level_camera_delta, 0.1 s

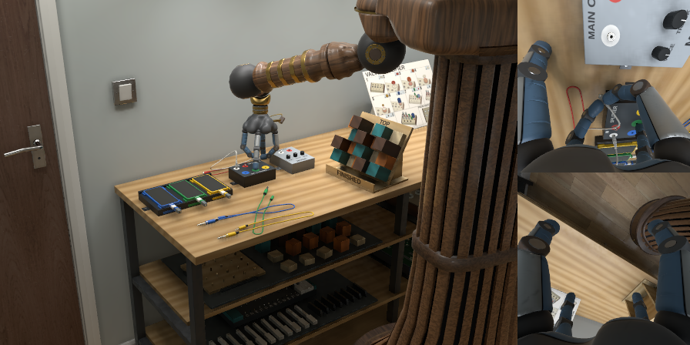R 885 655 2240, 0 100 0, -93 0 -38, 195, tips 0 -110 179, 109 0 179, 0 109 179, -109 0 179. L -4 898 2230, -2 99 -15, 99 0 -12, 3, tips 0 11 162, 121 0 175, 2 -12 163, -120 0 175. Base. Camera 938, 0 39 92, 100 1 0

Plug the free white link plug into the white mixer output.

Rt500500500i500500500m500500500r500500500 L500504499500500500497t500499499i508500495m500502498r491500495 B500500500
